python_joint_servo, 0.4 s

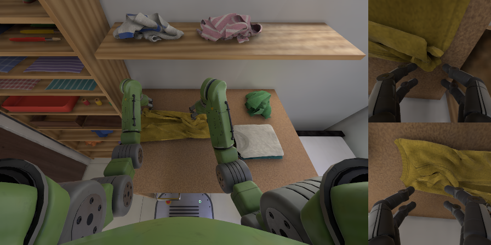R joints -14 -12 63 75 125 140 38, 529 -90 919, 29 6 -96, -19 98 0, 60, tips 18 -38 146, 18 38 147, -18 38 146, -18 -38 146. L joints 5 16 27 68 36 -112 -52, 650 254 831, 34 4 -94, -12 99 0, 50, tips 18 33 146, 18 -33 146, -18 -33 147, -18 33 146. Torso joints 664. Base. Head 0 57. Camera 104 1 1497, 54 0 -84, 0 -100 0
right.servo_j([-0.245, -0.218, 1.106, 1.315, 2.182, 2.444, 0.671])
right.gripper.move(0.060)
right.move_thumb(0.018, -0.038, 0.146)
right.move_index(0.018, 0.038, 0.147)
right.move_middle(-0.018, 0.038, 0.146)
right.move_ring(-0.018, -0.038, 0.146)
left.servo_j([0.095, 0.283, 0.469, 1.193, 0.628, -1.949, -0.908])
left.gripper.move(0.050)
left.move_thumb(0.018, 0.033, 0.146)
left.move_index(0.018, -0.033, 0.146)
left.move_middle(-0.018, -0.033, 0.147)
left.move_ring(-0.018, 0.033, 0.146)
torso.move(0.664)
base.move(0.000, 0.000, 0.000)
head.move(-0.001, 1.000)

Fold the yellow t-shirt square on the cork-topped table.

right.move_thumb(0.018, -0.037, 0.146)
left.servo_j([0.097, 0.282, 0.462, 1.191, 0.621, -1.934, -0.917])
left.move_thumb(0.018, 0.032, 0.146)
left.move_index(0.018, -0.033, 0.147)
left.move_middle(-0.018, -0.032, 0.147)
